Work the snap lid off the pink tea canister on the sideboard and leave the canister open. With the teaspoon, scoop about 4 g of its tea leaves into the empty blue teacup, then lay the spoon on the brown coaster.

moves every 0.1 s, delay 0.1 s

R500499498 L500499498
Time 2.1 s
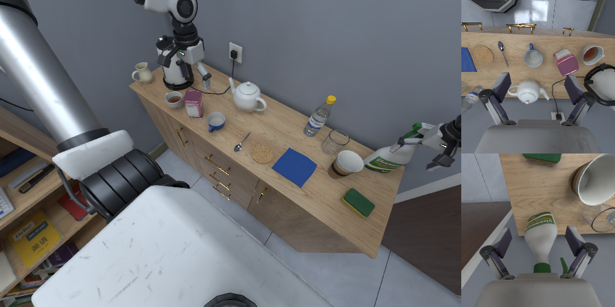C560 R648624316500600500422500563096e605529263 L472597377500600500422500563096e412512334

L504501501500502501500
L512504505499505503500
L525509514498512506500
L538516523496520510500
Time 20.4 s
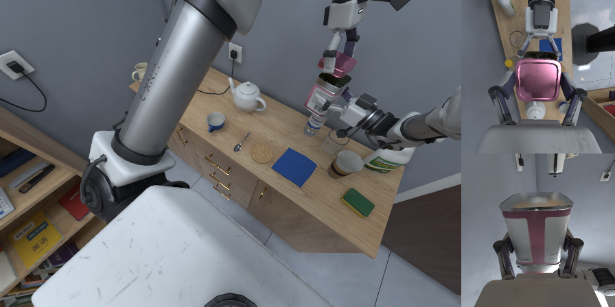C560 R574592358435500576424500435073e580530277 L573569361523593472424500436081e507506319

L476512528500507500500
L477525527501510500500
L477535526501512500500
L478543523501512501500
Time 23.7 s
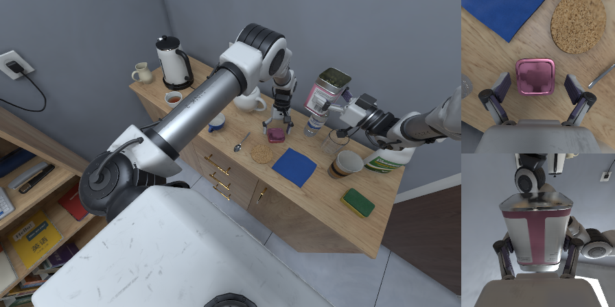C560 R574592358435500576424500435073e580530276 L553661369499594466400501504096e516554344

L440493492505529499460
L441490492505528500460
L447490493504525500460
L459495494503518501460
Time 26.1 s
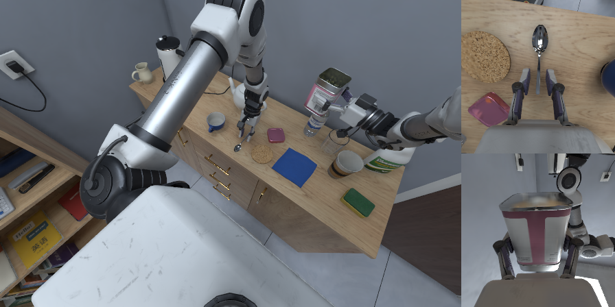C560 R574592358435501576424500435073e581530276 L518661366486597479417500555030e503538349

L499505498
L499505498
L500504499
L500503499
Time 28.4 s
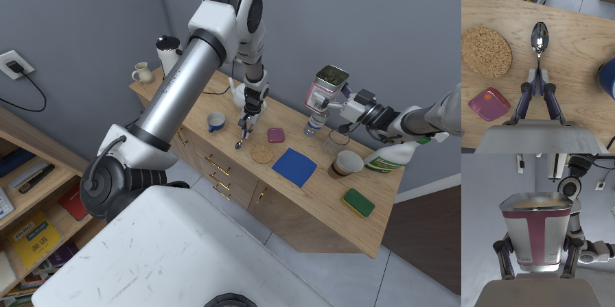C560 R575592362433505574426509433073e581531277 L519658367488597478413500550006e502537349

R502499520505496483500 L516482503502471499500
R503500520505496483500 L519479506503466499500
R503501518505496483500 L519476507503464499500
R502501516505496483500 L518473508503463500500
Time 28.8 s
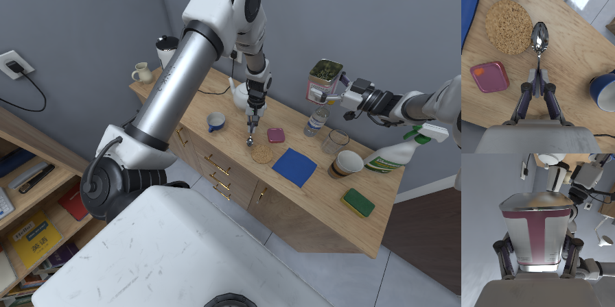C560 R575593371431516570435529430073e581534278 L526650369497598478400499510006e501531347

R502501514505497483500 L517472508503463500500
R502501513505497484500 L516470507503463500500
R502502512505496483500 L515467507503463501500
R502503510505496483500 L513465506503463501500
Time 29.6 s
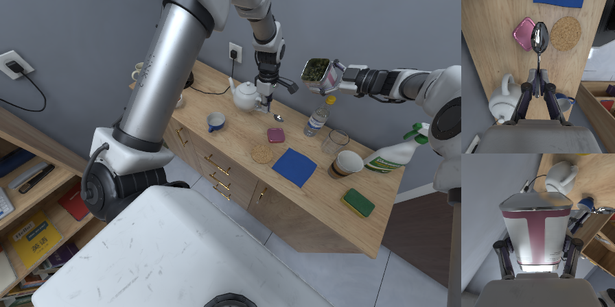C560 R577596382436539566467563430073e581540281 L537624375511599492441500419006e497514336

R502503503504497487500 L506454495501463503500
R502502502504497489500 L505451492500463503500
R501501501503498492500 L504450490500463503500
R500500500502499495500 L504449488500463503500
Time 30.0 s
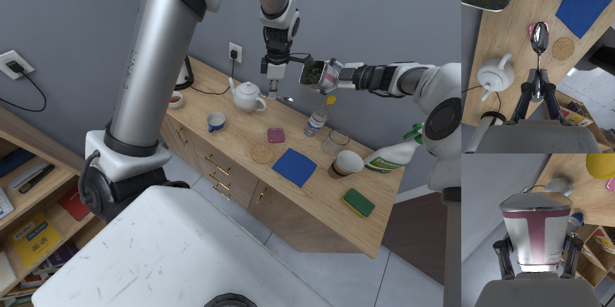C560 R578598384440547565482571432073e580541281 L540605373509600499489500401006e495504326

L503453487500467503500
R500499497 L503459487499471502500
L507470491499479502500
L511480495499487501500
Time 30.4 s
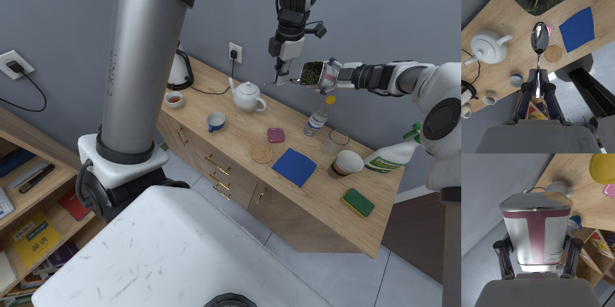C560 R578598384441548565484573433073e580541282 L541587369506600503533501406006e494495314

L512491499499494501500
L511497500
L507500500
hold
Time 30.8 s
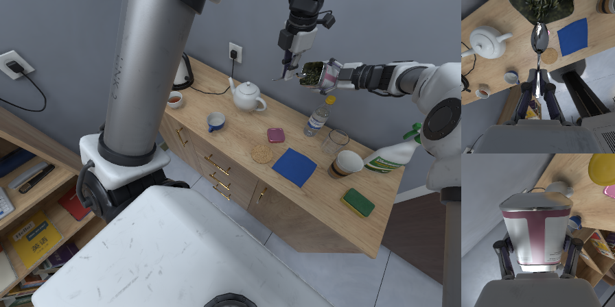C560 R578599384441548565484572433073e580541282 L545584369504600502541500409006e497496312

hold
hold
hold
hold
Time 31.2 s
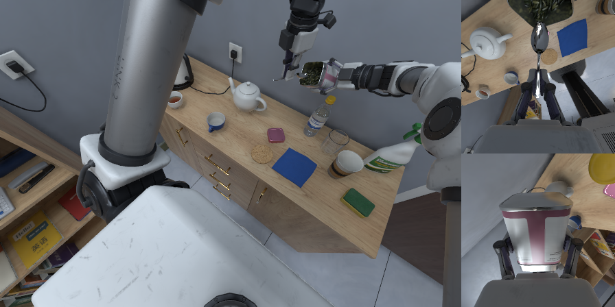C560 R578598384441548565484572433073e580541282 L546584369504600502541500409006e498496312

hold
hold
R500498497
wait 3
L503500500
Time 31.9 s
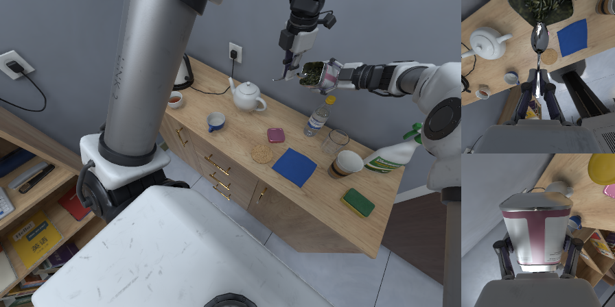C560 R578598384441548565484572433073e580541282 L546584369504600502541500409006e498496312

L506502502500500501500
L512505504499500502500
L517506506499500503500
L521508508499500503500
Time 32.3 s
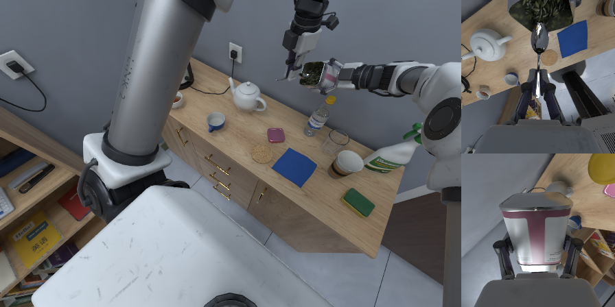C560 R578598384441548565484572433073e580541282 L549586371502600501541500409006e500499314

L522508508499500504500
L522509508499500504500
L522508508498500504500
L521508508498500503500
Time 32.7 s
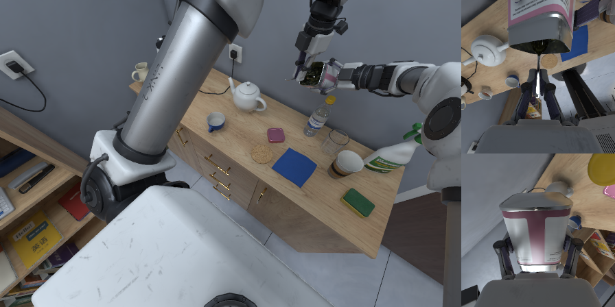C560 R578598384441548566484572433073e579541282 L558589375496600499541500409006e508508319

L519507507499500503500
L516502505499500503500
L512495503499500502500
L507488502499500502500
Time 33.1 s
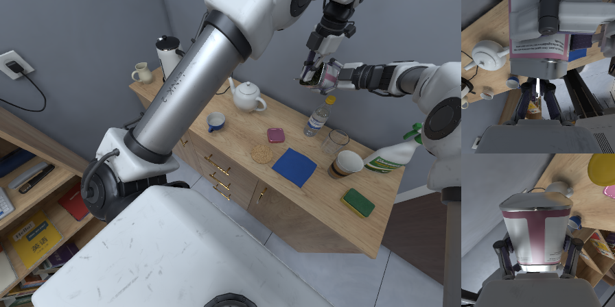C560 R578598384441548565484572433073e579541281 L566591378491600496541500409006e515518324

L503484500499500503500
L497484497499500504500
L492485495498500505500
L487485493497500506500
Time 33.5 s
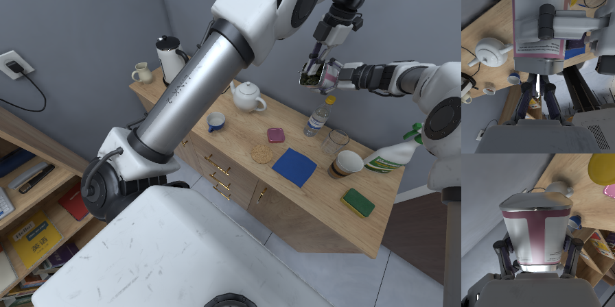C560 R578598384441548565484572433073e579541281 L566586378487599494541500409006e517522326

L484485492497500507500
L485488492
L487493492500500501500
L489499493502500495500
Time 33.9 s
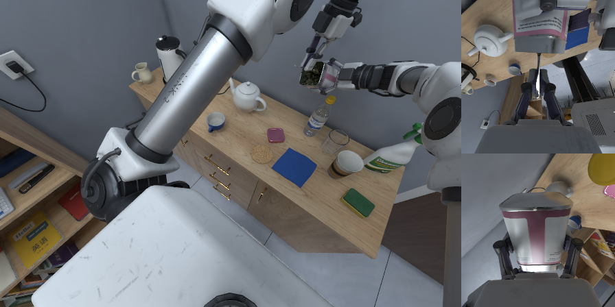C560 R578598384441548565484572433073e579541281 L561581376480598491541500409006e516520325

L491503494505500489500
L492505495506500485500
L493506495507500484500
L493507496507500484500
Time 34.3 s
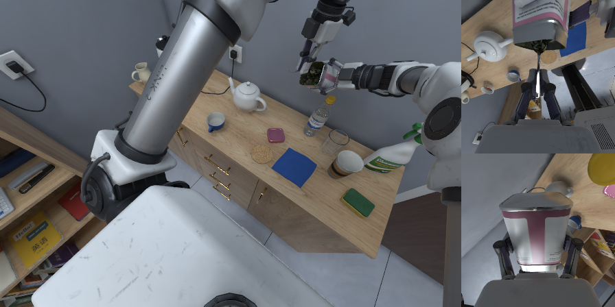C560 R578598384441548565484572433073e580541282 L558583375495600497541500409006e509509320

L494508496507500485500
L494506496507500486500
L493505495506500488500
L489502493504500492500
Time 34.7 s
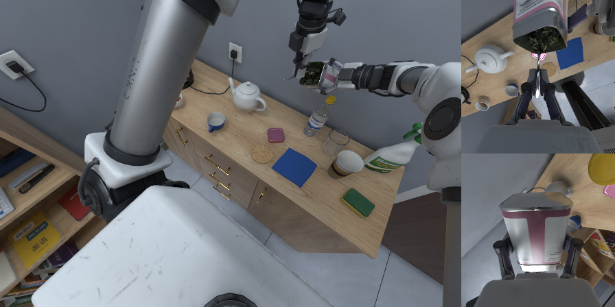C560 R578598384441548565484572433073e580541282 L555586374515599507541500409006e501500314

L485500491
L481497490
L481497490
L485498492
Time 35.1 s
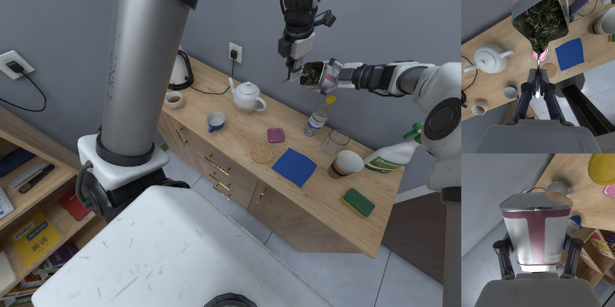C560 R578598384441548565484572433073e580541282 L549586371521597510541500409006e495495311

L490498494500500500500
L495499496
hold
hold
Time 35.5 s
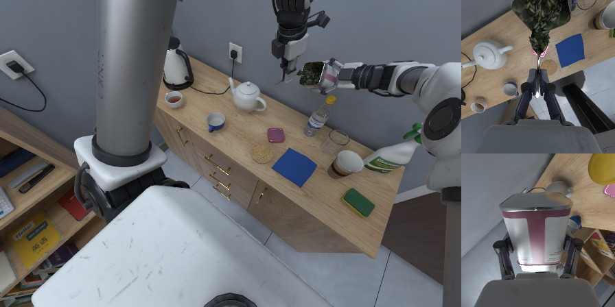C560 R578598384441548565484572433073e580541282 L546586369521597509541500409006e492492310

hold
hold
L496500500500502500500
L491501503500505500500
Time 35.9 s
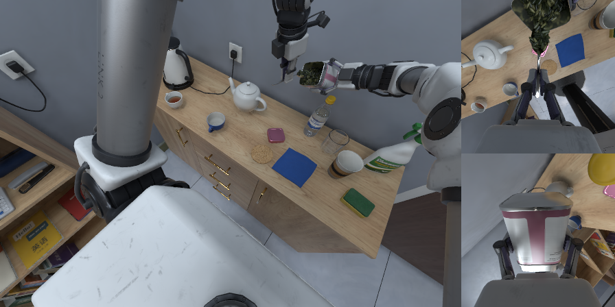C560 R578598384441548565484572433073e580541282 L545586369520597509541500409006e492493310

L482504508500510500500
L475507513500514500500
L467510518500519499500
L462512521500523500500
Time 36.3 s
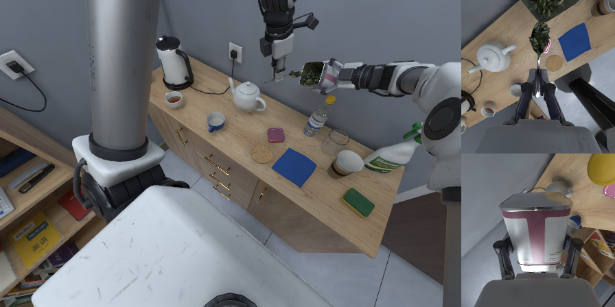C560 R578598384441548565484572433073e580541282 L538589374522597505526499403006e485493317

L460514523500525500500
L461515523500525500500
L462518522501525500500
L462521520501525500500
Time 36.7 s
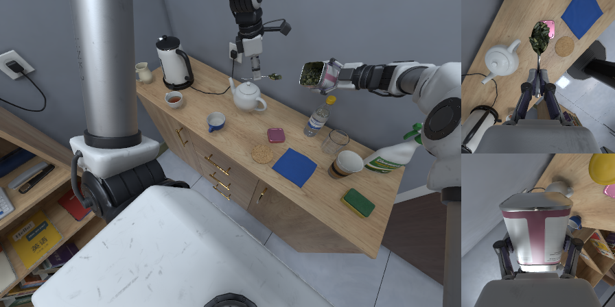C560 R578598384441548565484572433073e580541281 L522595383525597496491498400006e468498331

L462526519501526500500
L462529518501525501500
L462533516501525501500
L462537514500526501500
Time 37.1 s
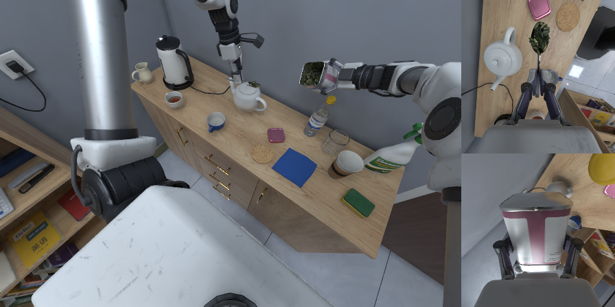C560 R578598384441548565484572433073e580541281 L507606392523597488457499410006e456508343

L462542512500526500500
L462545510500526500500
L462548508501525500500
L464547507501524500500
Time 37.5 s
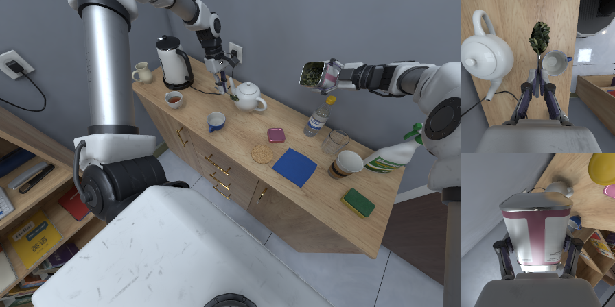C560 R579598384441548565484572433073e580541281 L492623397518596480428499431006e448521353

L469543505501522500500
L474536503501519501500
L481524501502515503500
L489513500502510506500
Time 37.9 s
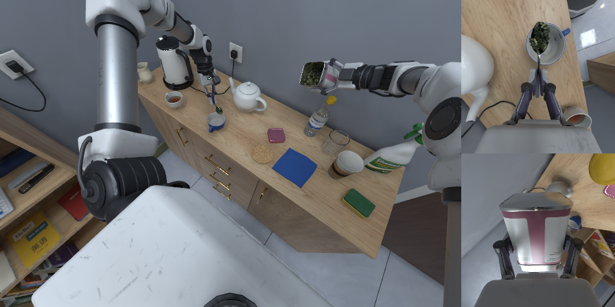C560 R579598384441548565484572433073e580541281 L480640399512596476411500454006e446533359

L497503499504507512500
L502496498507505517500
L506491498509505522500
L508490497511505526500
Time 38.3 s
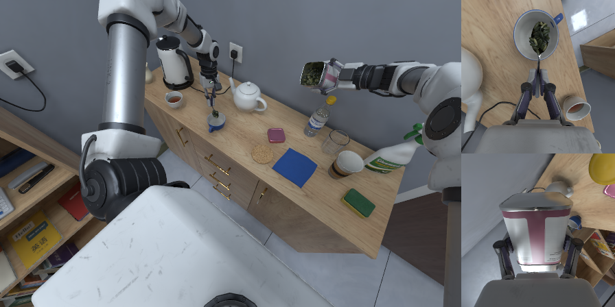C560 R579598384441548565484572433073e580541281 L479642399493598482408486462006e453533360

L509491497511506528500
L509492496511506528500
L510493496511505527500
L510494495512505528500
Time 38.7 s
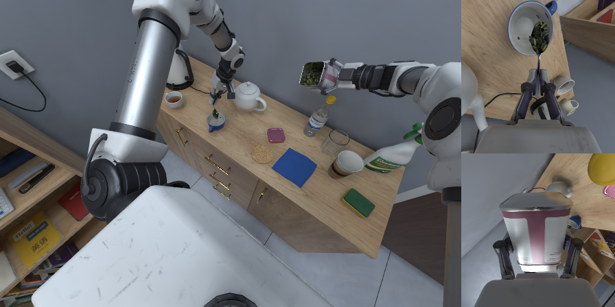C560 R578598384441548565484572433073e580541281 L482639399456590499416458465006e474530357

L511495495512506528500
L512497495511506528500
L512499494511506528500
L512500494511506527500
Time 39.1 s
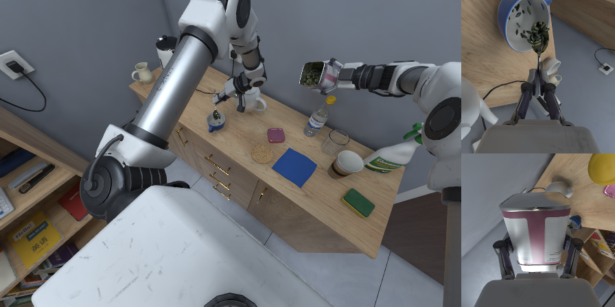C560 R578598384441548565484572433073e580541281 L487637398425565516435434462006e497536351

L510500494510505525500
L509501494509504521500
L506501495506503516500
L503500496504502510500
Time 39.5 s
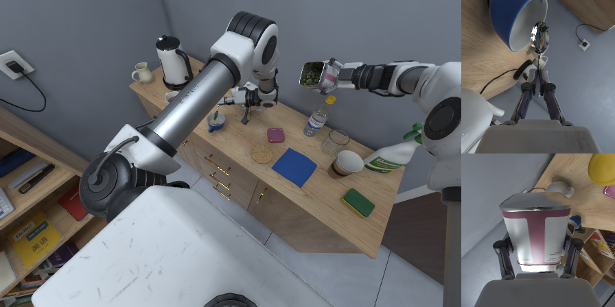C560 R578598384441548565484572433073e579541281 L491638396411535528456422456006e512551347

L501500497502501505500
hold
hold
hold
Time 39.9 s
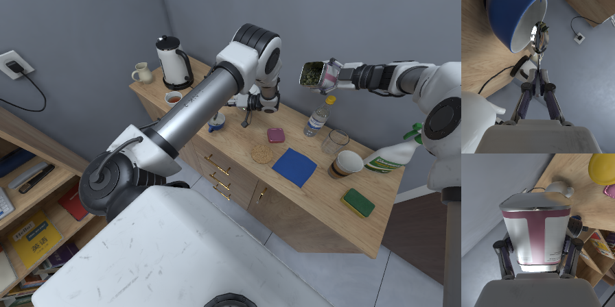C560 R578598384441548565484572433073e580541281 L492639396409528530460420455006e515556346

hold
hold
L499498499
hold
L499498498
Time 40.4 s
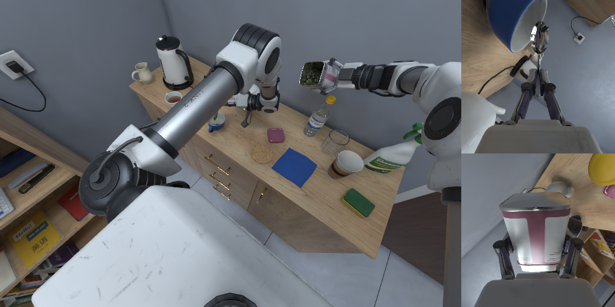C560 R578598384441548565484572433073e580541281 L491638396409528530460420455006e514556346

hold
hold
hold
L502494499501498498500
L505488498503495495500
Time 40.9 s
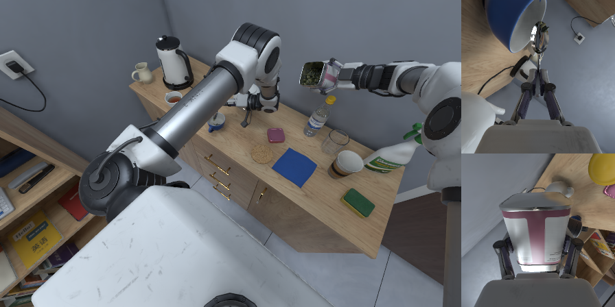C560 R578598384441548565484572433073e580541281 L491638396409528530460420455006e514555346

L509478498506489491500
L513470497508484487500
L516463495510480482500
L518459493511477480500
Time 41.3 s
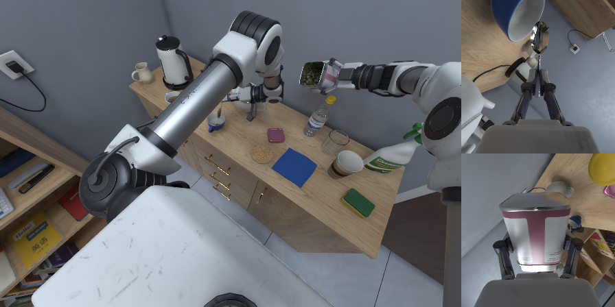C560 R578598384441548565484572433073e580541281 L495631395409537520458428444006e513548345

L520457491512475479500
L521459490512475479500
L522461487512475478500
L523463485512475478500
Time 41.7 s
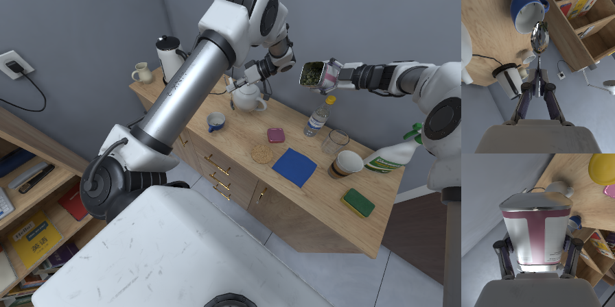C560 R578598384441548565484572433073e580541281 L503615393420560500463451421006e507533343

L525465482512475478500
L528467480512474478500
L531469478511474478500
L534471476511475478500
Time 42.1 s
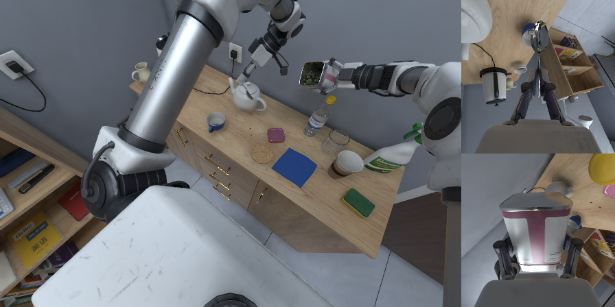C560 R578598384441548565484572433073e580541281 L513601387444582489482475405006e501518337

L537474475512475478500
L540476473512475477500
L541477473512475478500
L540479475511476479500
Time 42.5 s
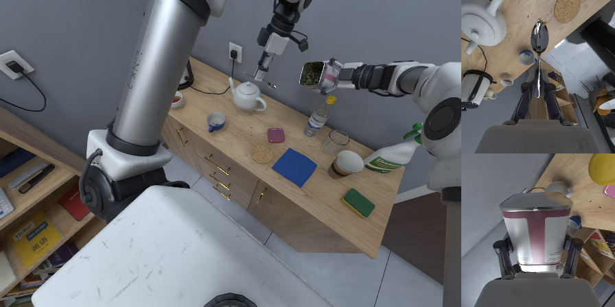C560 R578598384441548565484572433073e580541281 L527591377475596490511493401006e496504326

L536483480509480482500
L531489485506485486500
L526496493503491492500
L523502500501495498500
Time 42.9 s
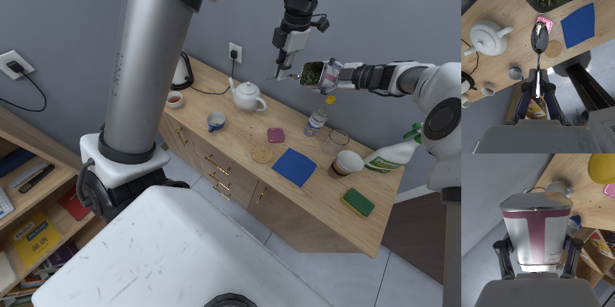C560 R578598384441548565484572433073e580541282 L542585370500600500537500407006e496496314

L522506506500498501500
L522508508499500503500
L521509508498500503500
L521508508499500503500
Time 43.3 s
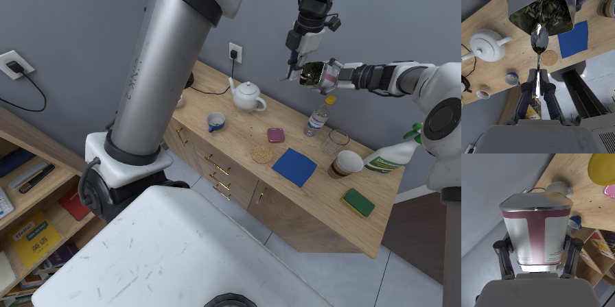C560 R578598384441548565484572433073e580541282 L551587372500600500541500409006e503502315

L521508508499500503500
L522508508499500503500
L520507507499500503500
L518505506499500503500
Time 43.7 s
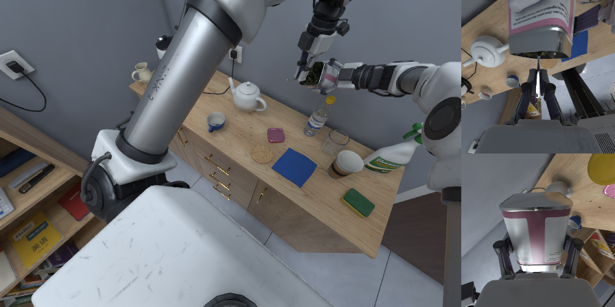C560 R578598384441548566484572433073e580541282 L560590376495600498541500409006e511512321

L514499505499500503500
L510492503499500502500
L505487501499500502500
L501484499499500503500
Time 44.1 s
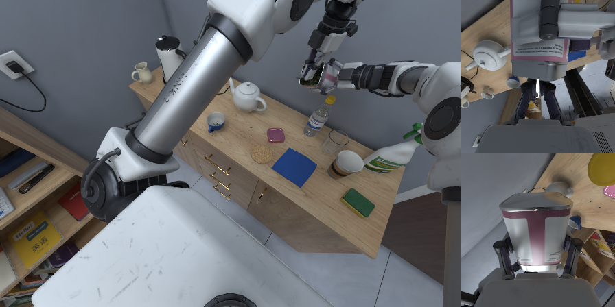C560 R578598384441548565484572433073e579541281 L566590378490599496541500409006e516520325

L495485496498500505500
L490485494498500506500
L485485492497500507500
L484485491497500506500
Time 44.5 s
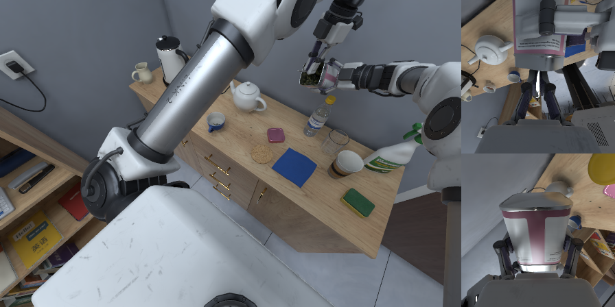C560 R578598384441548565484572433073e579541282 L565585378485599493541500409006e517522326

L486489492
L488494493500500499500
L490500494503500493500
L492504494505500488500
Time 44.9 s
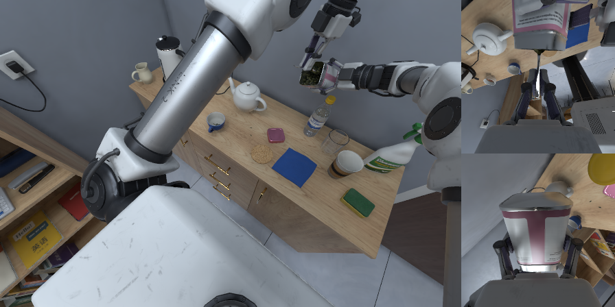C560 R578598384441548565484572433073e579541282 L560580376480598491541500409006e514518324

L492506494507500486500
L493506495507500485500
L493507496507500484500
L494507496507500484500
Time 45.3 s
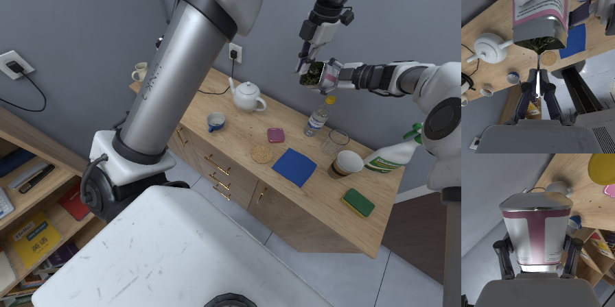C560 R578598384441548565484572433073e580541282 L557583374498600499541500409006e507506318

L493506496507500486500
L492504495506500489500
L489502493503500493500
L485500492
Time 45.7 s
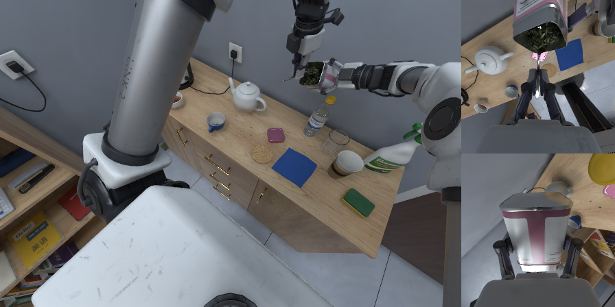C560 R578598384441548565484572433073e580541282 L554586373518598508541500409006e499498313

L482498490
L482497490
L485497491
L490498494
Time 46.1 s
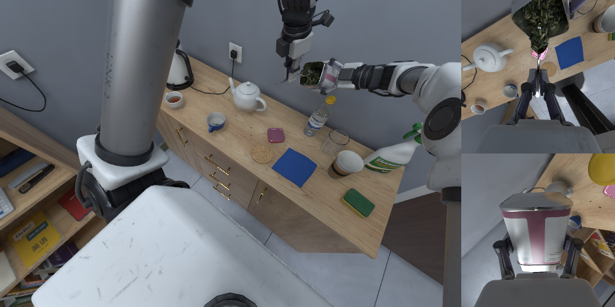C560 R578598384441548565484572433073e580541282 L548586370521597509541500409006e494494311

hold
L499499498
hold
hold
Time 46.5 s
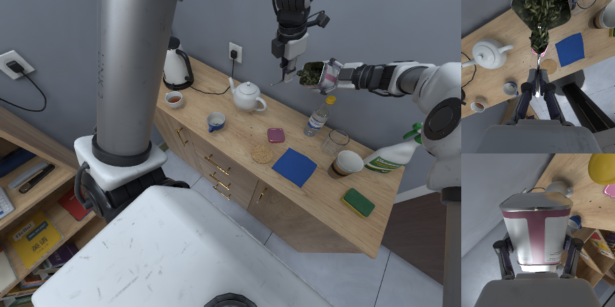C560 R578598384441548565484572433073e580541282 L545586369520598509541500409006e492493310

hold
hold
L497500500501501499500
L494502503501504499500
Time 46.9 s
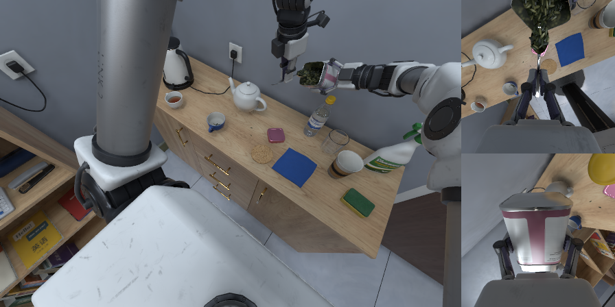C560 R578598384441548565484572433073e580541282 L545586369520598509541500409006e492493310

L489505507500507500500
L484509512500511500500
L478513518500515500500
L473516522500519500500
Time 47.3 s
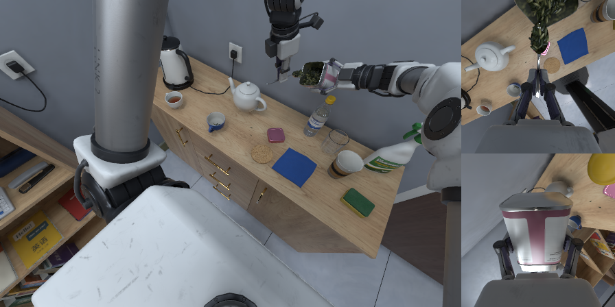C560 R578598384441548565484572433073e580541282 L541588372522597507532500405006e487493316

L469519525500522500500
L467521526501524500500
L466523525501525500500
L466524524501525500500
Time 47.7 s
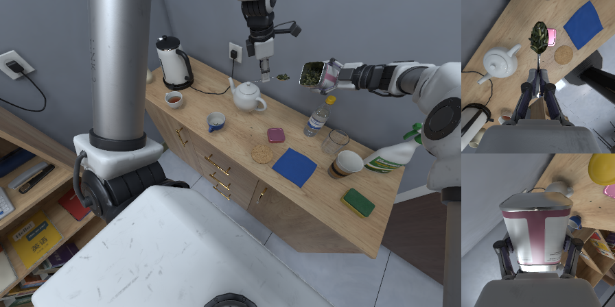C560 R578598384441548565484572433073e580541282 L530596383524597499503499400006e475499331

L465526522500525500500
L465527520500525500500
L465528517501525500500
L465530515501525500500
